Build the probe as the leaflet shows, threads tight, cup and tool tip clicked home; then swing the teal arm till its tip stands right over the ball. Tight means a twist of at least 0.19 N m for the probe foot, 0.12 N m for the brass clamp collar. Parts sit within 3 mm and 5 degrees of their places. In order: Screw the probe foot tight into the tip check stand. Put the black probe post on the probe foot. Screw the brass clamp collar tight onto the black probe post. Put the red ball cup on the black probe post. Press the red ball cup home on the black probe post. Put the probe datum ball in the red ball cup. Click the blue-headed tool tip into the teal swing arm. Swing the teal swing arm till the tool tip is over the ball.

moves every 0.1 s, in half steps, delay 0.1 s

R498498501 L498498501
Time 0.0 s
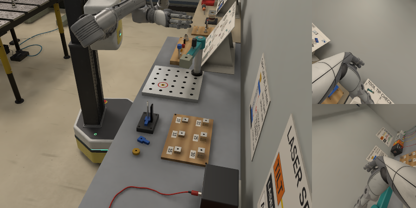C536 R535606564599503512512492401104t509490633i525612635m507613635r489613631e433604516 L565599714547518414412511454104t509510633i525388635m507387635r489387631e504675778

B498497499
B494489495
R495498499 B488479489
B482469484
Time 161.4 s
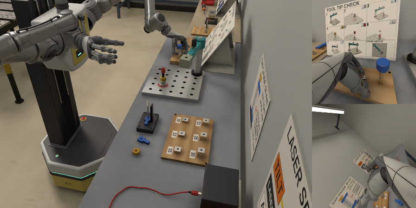C536 R467606482599503490490492401104t509490633i525612635m507613635r489613631e357605458 L536683624515590458405500468012t516469622i518429623m507453580r489457572e479602714

Lt500496501i500504501
Li500504501
Lt501496501i500504501
Lt500501500i501505500
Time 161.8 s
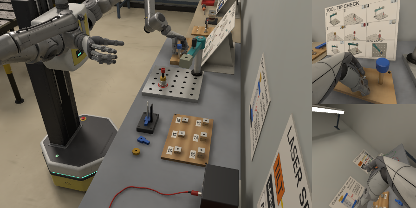C536 R467606482599503490490492401104t509490633i525612635m507613635r489613631e356605458 L536683624515590458405500468005t517465622i519434624m507453580r489457572e479603714

Li501505500
Lt500498499i500501499
Lt501494499i500502498m500500499r500500498
Lt501491498i500505497m500500496r500500497
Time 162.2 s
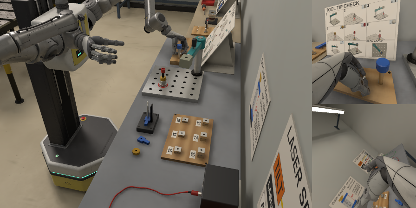C536 R467606482599503490490492401104t509490633i525612635m507613635r489613631e357605458 L536683624514590458405500468004t517466622i519437623m507453580r489457572e479603714

Lt501491498i501507497r500500497
Lt501492498m500500497r500500497
Lt500493498m500500497r500500497
Lm500500497r500500497
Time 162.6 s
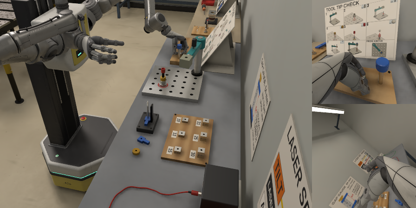C536 R467606482599503490490492401104t509490633i525612635m507613635r489613631e356605458 L536683624514590458405500468002t517464621i519437623m507453576r489457567e479603714

Lm500500497r500499497
Lt501493499m500500497r500499497
L500496502e500490498
L500488502m500500497r500499497
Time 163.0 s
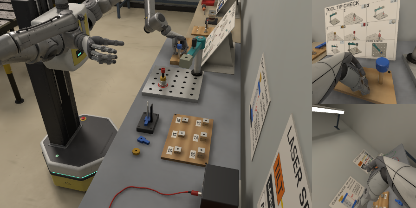C536 R467606482599503490490492401104t509490633i525612635m507613635r489613631e356605458 L536683624514590458405500468002t517464622i519437623m507453572r489456563e479603714

L498472500t501494498i501505498m500500497
L496452500500502500500t500496499i500503499m500499498r500499498
L496428498500506500500t500497499i500502499m500499500r500499501
L495408492500510500500m500500502r500500502e470448505
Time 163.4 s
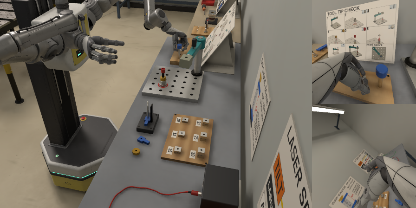C536 R467606482599503490490492401104t509490633i525612635m507613635r489613631e357605458 L536676624514590458405500469003t517464622i519436624m507452569r489454561e477599714

L492402483500512500500e470444499
L492404475500514500500m500500502r500501502e475448492
L489416467500516500500e483456486
L486428461500514500500e490460479
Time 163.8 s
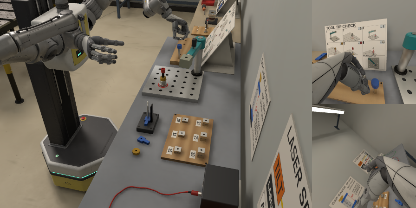C536 R467606482599503490490492401104t509490633i525612635m507613635r489613631e356605458 L535656619510589456402500478003t517463622i519436624m507452571r489455563e470588715

L484440451500514500500
L481448443500516500500
L478462436500516500500
L476474430500516500500e516476452
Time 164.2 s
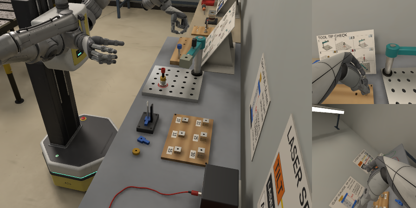C536 R467606482599503490490492401104t509490633i525612635m507613635r489613631e357605458 L532645610505590456401500488003t517463622i519436624m507452571r489455564e469580710

L475484426500516498500e519480448
L473492420500518498500e523488446
L470502414498520500500t500497499i501504499m500500501e529494439
L467512407498520500500t500497499e534500431
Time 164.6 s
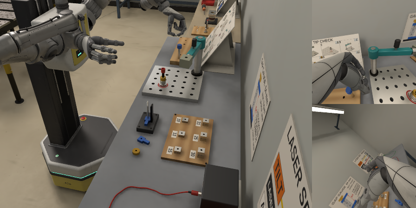C536 R467606482599503490490492401104t509490633i525612635m507613635r489613631e357605458 L526641591499590456400500502003t517463622i519436624m507452571r489455564e473576699

L467520403498522500500t500496498m500500499r500500499e537506424
L467530401498522500500t500495498i500505497r500499499e539514422
L467534403498520498500t500494498i500506497m500500497r500499498
L467538405498518498500t500494498i501507497r500499498
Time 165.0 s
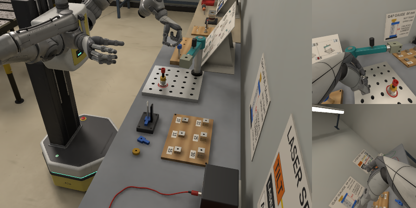C536 R467606482599503490490492401104t509490633i525612635m507613635r489613631e357605458 L519647569492590457402500518003t517463622i519436623m507452571r489455563e480576683

L470540408498516500500t500493498m500499498r500499498e533530417
L470538412498514500500t500493498e527530417
L473532426498510500500t500493498i501507497e522530430
L481524447498506500500t500493498m500500499e516526450
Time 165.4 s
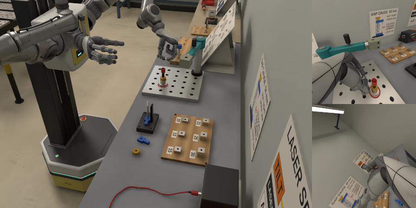C536 R467606482599503490490492401104t509490633i525612635m507613635r489613631e357605458 L512655549487590458404500529003t517463622i519437623m507451568r489453561e487582665

L490516473498504498500e511520471
L495512492t500494498i501506497r500500499
L498512502t500497499i501504499
L498514502t500497499i501503499m500501502r500501501
